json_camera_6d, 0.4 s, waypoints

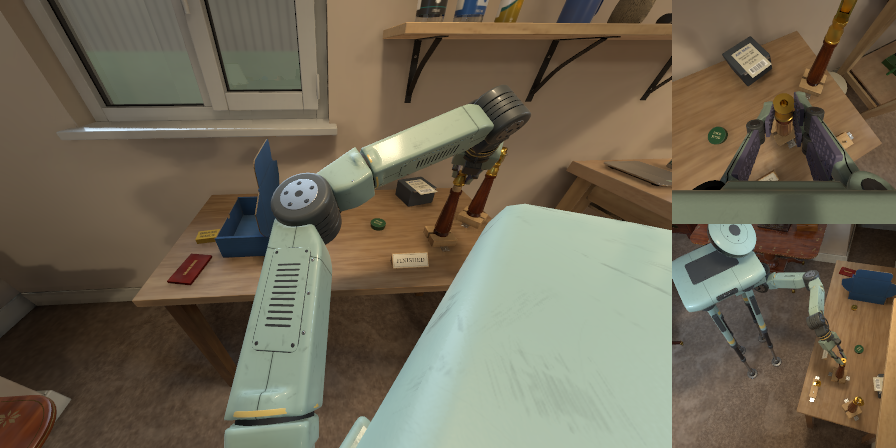R 348 -139 614, 29 19 94, 91 26 -33, 23. Base. Camera 1272, 0 -79 -61
{"arm": {"position": [0.348, -0.139, 0.614], "rotation": [0.306, -0.947, 0.099, 0.906, 0.258, -0.335], "gripper": 0.023}, "base": [0.000, 0.000, 0.000]}

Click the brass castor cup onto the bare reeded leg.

{"arm": {"position": [0.348, -0.128, 0.622], "rotation": [0.304, -0.948, 0.098, 0.907, 0.257, -0.333], "gripper": 0.000}, "base": [0.000, 0.000, 0.000]}
